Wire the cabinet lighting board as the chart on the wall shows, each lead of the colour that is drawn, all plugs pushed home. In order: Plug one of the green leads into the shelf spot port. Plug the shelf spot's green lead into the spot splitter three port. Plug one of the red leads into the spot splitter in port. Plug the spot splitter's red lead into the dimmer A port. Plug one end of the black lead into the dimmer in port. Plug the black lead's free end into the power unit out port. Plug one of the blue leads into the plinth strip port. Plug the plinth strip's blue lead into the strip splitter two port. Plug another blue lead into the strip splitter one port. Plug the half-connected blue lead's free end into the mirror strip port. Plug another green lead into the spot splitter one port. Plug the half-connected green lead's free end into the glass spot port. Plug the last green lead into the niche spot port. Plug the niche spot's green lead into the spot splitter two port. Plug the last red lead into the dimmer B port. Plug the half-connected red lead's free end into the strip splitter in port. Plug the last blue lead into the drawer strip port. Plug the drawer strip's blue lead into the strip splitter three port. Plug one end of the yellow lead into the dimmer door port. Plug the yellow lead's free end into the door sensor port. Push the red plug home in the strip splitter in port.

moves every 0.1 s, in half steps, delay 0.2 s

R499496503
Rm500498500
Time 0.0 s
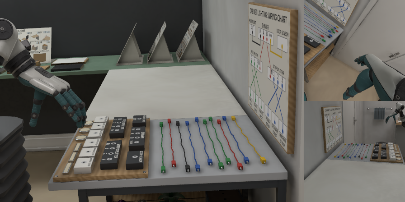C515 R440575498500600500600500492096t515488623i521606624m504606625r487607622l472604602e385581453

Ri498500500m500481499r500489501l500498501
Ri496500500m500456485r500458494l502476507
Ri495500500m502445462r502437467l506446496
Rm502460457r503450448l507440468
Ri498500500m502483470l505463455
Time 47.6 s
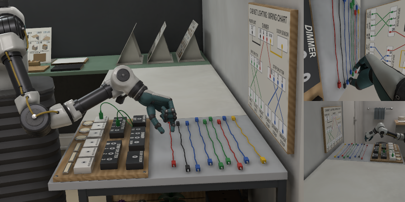C515 R505614590526575439588508547011t515528624i515566625m507544574r490540566l478539560e400602594

R517498475492548490500
R516504473490550491500
R515508476488548491500
R512518481489538493500
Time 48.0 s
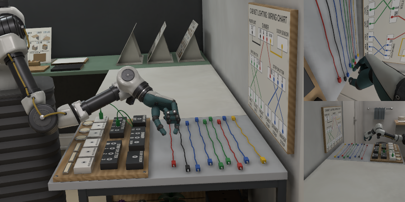C515 R508614585512572432597504522011t515528624i515566625m507544574r490540566l478539560e404604601

R508528487489530493500
R504536492
R499538498
R498524501
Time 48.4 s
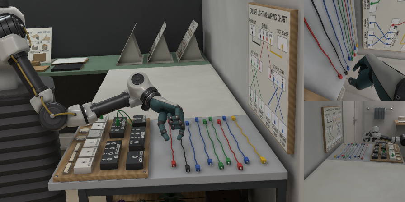C515 R510619581498568427600501498011t515528624i515566625m507544574r490540566l478539560e410604611

hold
hold
hold
hold
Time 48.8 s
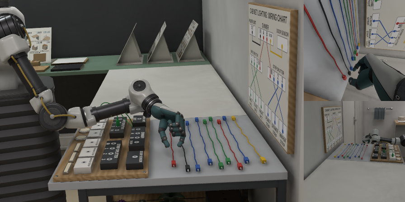C515 R510623580498567426600500497011t515528624i515566625m507544574r490540566l478539560e410605613

hold
hold
R496494499
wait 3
R497510480
R496522459
R496534446497500499500
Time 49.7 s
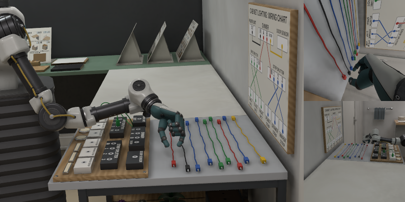C515 R510623580498567426600500497011t515528624i515566625m507544574r490540566l478539560e409605612

R496536448
R497538463
R497534480
R498520494
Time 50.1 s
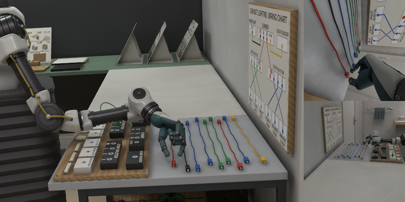C515 R509629571498567425600500497011t515528624i515566625m507544574r490540566l478539560e408604607

Rt500505500i500495500
R498500501
Rt501506500i501494500
Rt501505500i501493500
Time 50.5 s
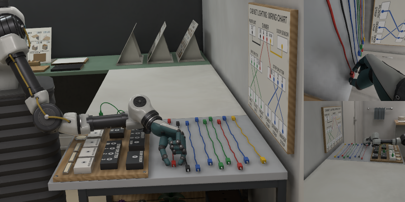C515 R509634569498566425600500497011t514529625i515565626m507544574r490540566l478539560e407604606

Rt501505500i501493500
Rt500505500i501491499
Rt500501500
Rt501506498i502489497r500500499l501500499
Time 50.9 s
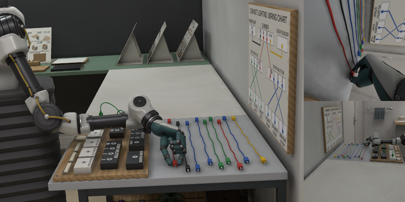C515 R510634569499566425600499497003t515535625i515562627m507544574r490540566l478539560e407604606

Rt502512496i503485495m500500497r500500497l501500497
Rt502516494i503482493
R494496502m500500497r500500497l501500497
R494470508503500501500i503481493m500500497r500500497l501501497
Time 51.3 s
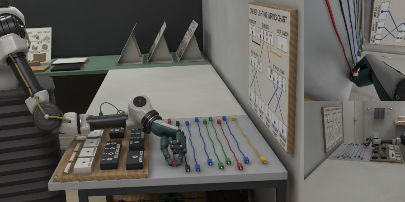C515 R510634569499566425600499497001t515536625i515559627m507544573r490540565l479539559e407604606

R495436517504500501500m500500497
R494392524515498499500t501513496i503484495m500500497r500500497l500500498
R488370526525496498500t501509498i502489497m500500497r500501497l500500498
R483358525533492497500t501508498i502490497m500500497l500500498
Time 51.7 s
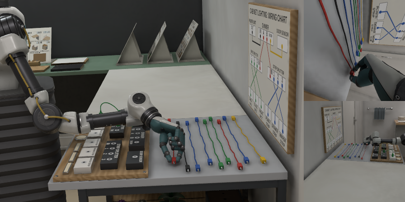C515 R509629570498567426600499497000t515536624i516558626m507544569r490540561l479540555e407604605

R482360526535490496500t501511496i501488496m500500497r500501498l500501498
R478368527534488494500t502513496i502487496m500500497r500501498
R477380530533486497500t502515495i502486495m500501498l500501499
R471400538530482502500t502516495i503484495m500501498r500501499l500501499
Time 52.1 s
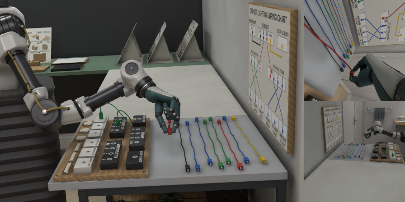C515 R507606575503580440600497501001t515535625i516558626m507544565r490541558l479540553e409597594

R466414548529480504500t502517494i503483493r500501499
R461432556529480511500i503483494
R458446562529480515500t502516495r499501499
R459458563530478519500
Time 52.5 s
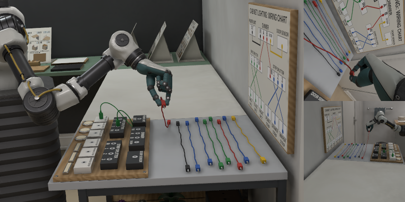C515 R502587582509590457599495512001t515536624i516558627m507545563r490542556l478541551e409584577

R457468564531478521500
R457478564532478525500
R455486565533478527500
R455490569535478528500
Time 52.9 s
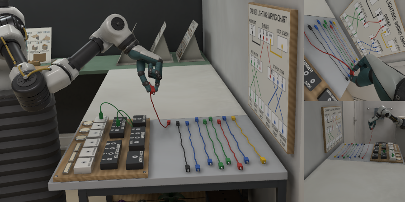C515 R494579594504597475597503525001t515536625i517559627m507545563r489543556l478542551e407568564

R450496573538476529500
R444504581543476531500
R437514586546476533500
R433532592552478533500
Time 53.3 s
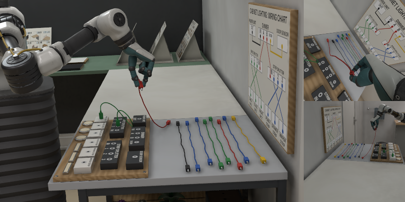C515 R485578607489599495590512541001t515536625i517559627m507545563r489543556l478542551e404553557

R430554591554480532500
R441578574554486526500
R454594557551492518500
R467606537546498511500
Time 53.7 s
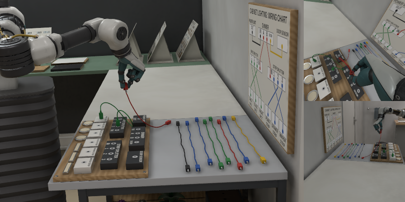C515 R471584624467592521580515559001t515536625i517559627m507545563r489543556l478542551e401542554

R476606528538502506500
R483596519527502503500
R489578512514500504500
R493562509
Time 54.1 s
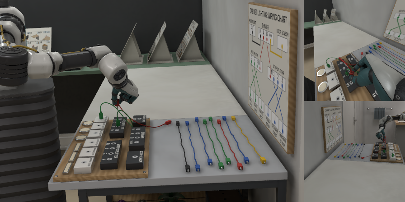C515 R463603633458578546576503565001t515536625i517559627m507545563r489543556l478542551e397552555

R498550507t503514495i502484494
R499532504500500500500t503510497i501489496
Rt503508498i501491497m500500501
Rr500500501l501500501
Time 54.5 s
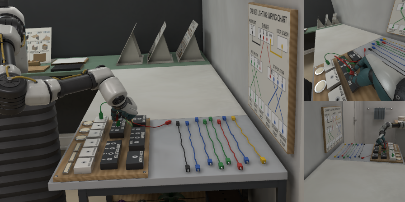C515 R462616635457574551576500565001t515536625i516559627m507545563r489543556l478542551e392572561

Rt501509497m500499502
Rr500500502
hold
hold
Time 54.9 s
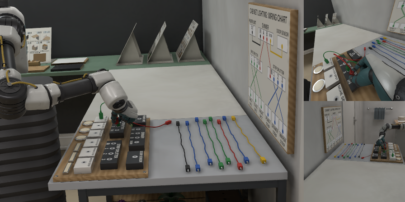C515 R462618635457574551576500565001t517535625i516559626m507545564r490543557l478542552e392574562

hold
hold
R501498502
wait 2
R501498502
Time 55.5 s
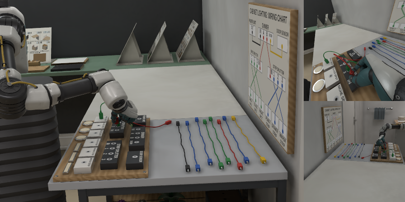C515 R462618635457574551576500565001t516535625i516559626m507544565r490543558l479542552e392574562

hold
hold
hold
R498502501501500497500
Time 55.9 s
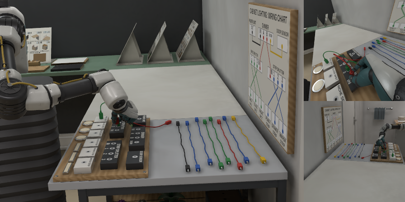C515 R462618635457574551576500565001t516535625i516559626m507544565r490543558l479542552e392574562

R497508497504500492500
R497510497
R497508499
R499504503
R499504503
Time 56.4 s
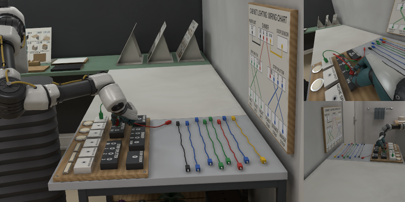C515 R462620634459575552576497565001t516535625i516559626m507544565r490543558l479542552e391573561

R499502503
R499504503
R499504503t500509497l500499501
R499504503
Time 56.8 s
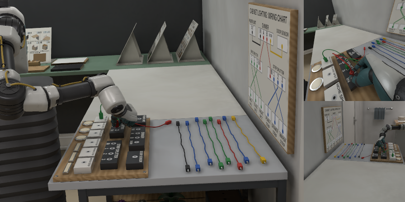C515 R462621634459575552576496565001t516535625i516559626m507544565r490543558l479542552e391575562

R501504502
R498504501
R498504501t500510497i501489497l501501499
Rt500512497i501488496m500501499r500500499
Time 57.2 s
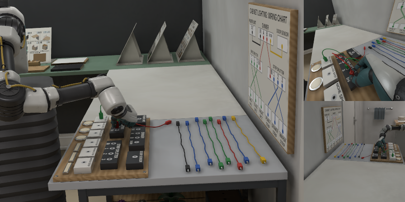C515 R462622634459575552576496565001t516536624i516559626m507544565r490543558l478541553e390576563

Rt500513496i502486495r500500498l500501499
Rt500514496i502484495l500500499
Rt500516494i502483494m500500499
Ri503483494
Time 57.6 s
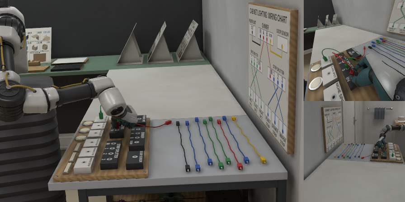C515 R462622634459575553576496565001t516536625i516559626m507545564r490543557l478542552e390576563

Ri503482494r500501499
hold
hold
R499504503t501522491i504475489
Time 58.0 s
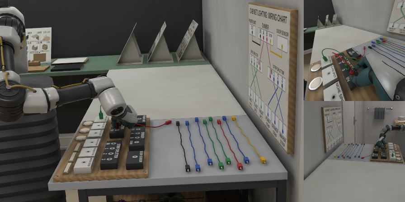C515 R462622634459575553576496565000t516536624i516559627m507545563r490543556l478541551e390576563

R497508503t502526489i506472487
R496512501
R496512501
R496514499
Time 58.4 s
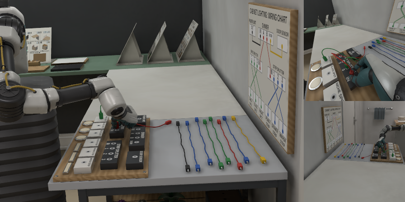C515 R462623634459575553576496565000t516537624i518558627m507545563r490543556l478541551e390577563

R496516499
R496520499
R496518501
hold
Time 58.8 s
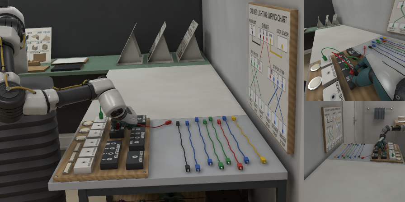C515 R462624634459575553576496565000t516537624i516558626m507545563r490543556l478541551e390578564

R494514500i506471487
hold
R493512498
R495512498
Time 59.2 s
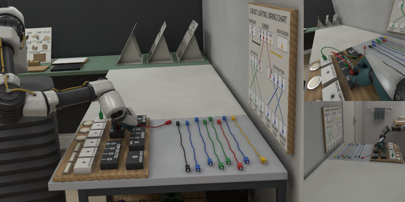C515 R462624634460574553576495565000t517537624i516558626m507545563r490543556l478541551e390579564

R497512499
hold
R496512499
hold
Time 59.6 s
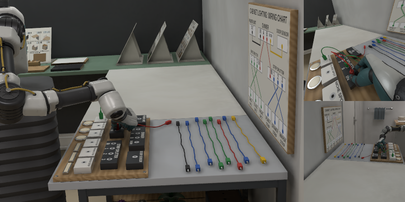C515 R462625634459574553576495565000t518538624i516559627m507545563r490543556l478541551e390578564

hold
R498506501t500519493i504477491
R499500503t500507498i501492498
R499498503t500499500i499501500
Rt499497500i498503500
